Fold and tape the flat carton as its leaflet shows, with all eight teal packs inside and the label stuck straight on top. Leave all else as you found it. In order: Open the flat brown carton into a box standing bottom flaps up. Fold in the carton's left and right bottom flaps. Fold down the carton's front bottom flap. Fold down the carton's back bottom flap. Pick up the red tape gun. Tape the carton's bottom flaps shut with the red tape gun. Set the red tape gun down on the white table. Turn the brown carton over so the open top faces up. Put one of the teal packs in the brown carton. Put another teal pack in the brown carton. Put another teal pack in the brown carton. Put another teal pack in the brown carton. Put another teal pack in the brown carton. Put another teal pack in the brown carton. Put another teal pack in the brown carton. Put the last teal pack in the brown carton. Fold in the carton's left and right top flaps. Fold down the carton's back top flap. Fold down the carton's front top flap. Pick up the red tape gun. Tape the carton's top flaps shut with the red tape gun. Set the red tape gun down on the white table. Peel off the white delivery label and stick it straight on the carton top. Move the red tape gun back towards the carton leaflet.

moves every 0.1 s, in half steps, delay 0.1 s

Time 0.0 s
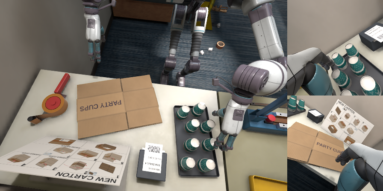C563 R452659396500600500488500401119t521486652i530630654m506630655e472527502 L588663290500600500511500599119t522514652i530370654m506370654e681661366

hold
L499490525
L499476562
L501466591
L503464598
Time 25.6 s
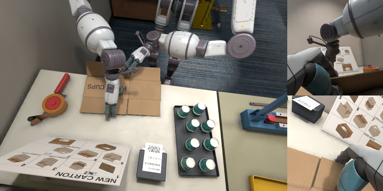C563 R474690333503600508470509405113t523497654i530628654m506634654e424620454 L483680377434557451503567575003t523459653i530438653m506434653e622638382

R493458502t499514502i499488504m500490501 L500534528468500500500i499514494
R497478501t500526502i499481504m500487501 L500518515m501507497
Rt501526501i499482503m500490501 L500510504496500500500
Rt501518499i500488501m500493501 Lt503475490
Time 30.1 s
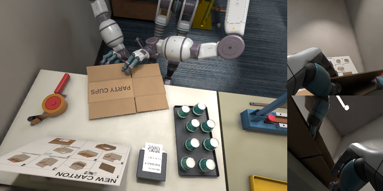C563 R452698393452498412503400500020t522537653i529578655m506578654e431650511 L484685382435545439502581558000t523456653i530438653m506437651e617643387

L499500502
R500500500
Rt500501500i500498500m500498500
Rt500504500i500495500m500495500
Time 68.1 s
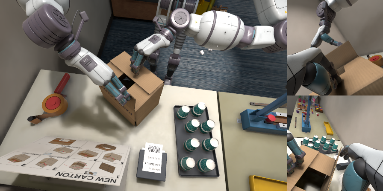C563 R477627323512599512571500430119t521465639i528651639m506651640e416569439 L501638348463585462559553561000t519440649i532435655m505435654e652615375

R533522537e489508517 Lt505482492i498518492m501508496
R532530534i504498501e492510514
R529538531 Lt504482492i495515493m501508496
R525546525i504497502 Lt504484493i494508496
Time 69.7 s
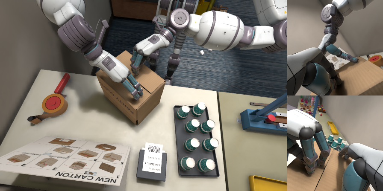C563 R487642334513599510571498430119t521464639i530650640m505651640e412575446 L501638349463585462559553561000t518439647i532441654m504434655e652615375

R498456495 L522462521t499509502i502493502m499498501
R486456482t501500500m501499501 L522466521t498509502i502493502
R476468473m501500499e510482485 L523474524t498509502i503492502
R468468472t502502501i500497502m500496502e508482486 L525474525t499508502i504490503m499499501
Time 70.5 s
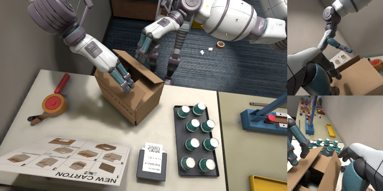C563 R478619332512599512572500430119t521471643i530643646m506642647e411566445 L508624356462585462559553561033t516469653i536417659m503413658e658610375

R417486603490494509500t500505503i500494504m500495503e443494613 L490472509504500495500t502519499i498480497m502483497
R414496604488494508500t500504503i500496503e448498621 L483474506507500492500t502506500i496491497
R414508604490494509500t500501501i500498501m500498501e453502626 L480486503511500489500m501498499
R413510595490494509500t500506501i500492503m500495502e463502621 L476488501511500489500t502500500i497499498
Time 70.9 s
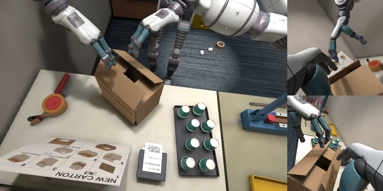C563 R461615352505600503575499434119t521479648i530636651m506636651e400563467 L506618358466587465561549562086t519495652i533389657m505389655e655605371

R405528568490494509500t500500499i500499500m500499501e475510597 L475496503511500489500t501500500i499501499
R396542535488492508500t500501500m500501500e486516568 L474494501508500490500
R399564490490494509500t500510503i500495501m500498500e496522522 L472502500510500491500
R406574455490494509500t500498500i500502500m500501500e504526484 L472500495511498489500t501499501i499501500m501500500
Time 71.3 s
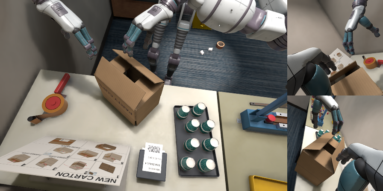C563 R441621364499600495578498438119t521481648i530633651m506635652e395565488 L501617359472592472564540566085t520495652i531389655m505389655e646602367

R414580434489494511500t500498500i500502499e509530461 L472502495511498489500
R416578430487494510500t500503501i500498501m500498500e511532455 L472500494510500491500
R417576433487494512500t500499500i500501499m500501499e515534452 L474502496510500491500i500500499
R416576435487494512500e518538449 L473500498510500491500
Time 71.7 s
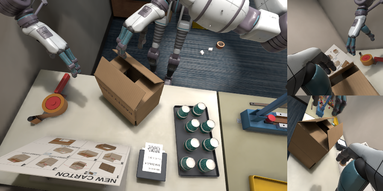C563 R422637351493599487581498441119t521485650i530631652m506633652e396571482 L496617358479595479566530569084t521494653i530390655m506389655e637599363

R416574435487494512500m500502500e521538446 L474496496508500490500
R418580436487496512500e525544441 L474504496511500489500
R422586435485496511500e528548440 L473504492511500489500
R431594441485494511500 L471500491510500491500
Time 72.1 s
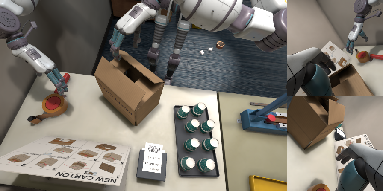C563 R404652338487597478583499445119t521481649i530634650m506635652e400579471 L490617358486598486568520571084t521494653i530390654m506389655e628596361

R453614462487494512500 L472504494510500491500
R474616479487496512500 L472502494510500491500
R490576492e515538489 L474500494510500491500e462482494
R499530497 L474502494510500491500e462482494
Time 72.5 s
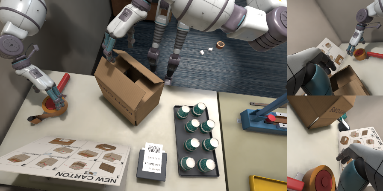C563 R395674330482593469586500448119t521481649i530634650m506635652e407592461 L485618356493600493569510572084t521494653i530390654m506389655e619594359

L474500494508500490500
L476504495508498490500
L484502496
L493500497503500499500
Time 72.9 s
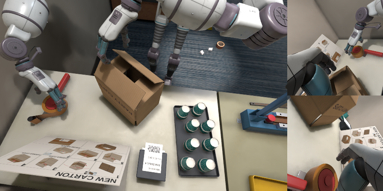C563 R395675330481593468586500448119t521481649i530634650m506635652e408593461 L480618356500600499569500573084t521494653i530390654m506389655e611591358

L500502500
hold
hold
hold
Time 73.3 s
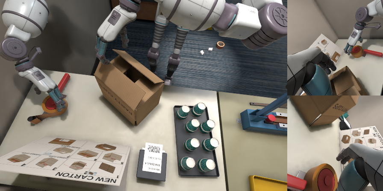C563 R395675330481593468586500448119t521481649i530634650m506635652e407593461 L480618355500600500569500572084t521494653i530390654m506389655e610590358

R498502499 L498500499
R496502499 L496500499
hold
hold
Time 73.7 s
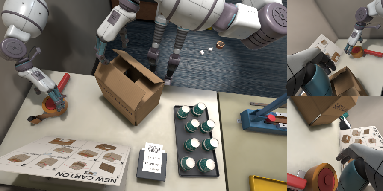C563 R395675330481593468585500448119t521481649i530634650m506635652e408593461 L479618355500600500569500572084t521494653i530390654m506389655e610590358

hold
R504536501t500503502i500499501m500496502 L497518497
R505570504t500506503i500496503m500493502 L494536493
R505578504t500509504i500492504m500490502 L494550493
R501550498t500510503i500489503m500490501e513520490 L496546494
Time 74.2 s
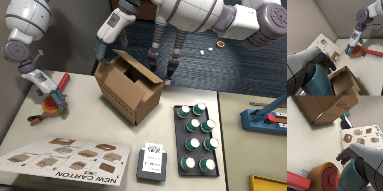C563 R395682330481593468586500448119t521483650i530634651m506632653e410597460 L479622355500600500569500572084t521494653i530390654m506389655e610592359

R499522497t500510502i500489502m500490501 L499544497
Rt500499500i500491500m500490500 L502546501
Rt500493498i500491500m500495500 L501548503e506518507
Rt501497500i500501500m500501500 L500550500t501502500i500498501m500499500
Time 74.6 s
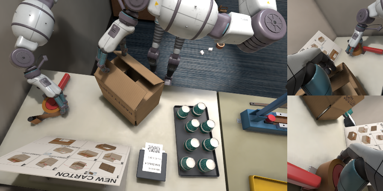C563 R395689330481593468586500448107t521492653i529620655m506619655e411600458 L478631354500600500569500572084t521494653i530390654m506389655e610597360

Rt501521503i500496501m500499500 L500544500t501503500m500498500
Rt501538504i500487502m500492500 L502540501t501504500i500498500
Rt501542502i500474501m500486499 L500528500t501504500m499496501
Ri499472501m500484499 Lt501504500m499495501
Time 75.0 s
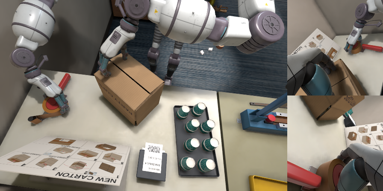C563 R395689330481593468585500448101t521498654i530620655m506619655e412600458 L478637354500600500569500572086t521495653i530388655m506390654e611600361

Ri499472501m500483499
Lt501504500m500494501
R501498498 Lm500493501
R502484501
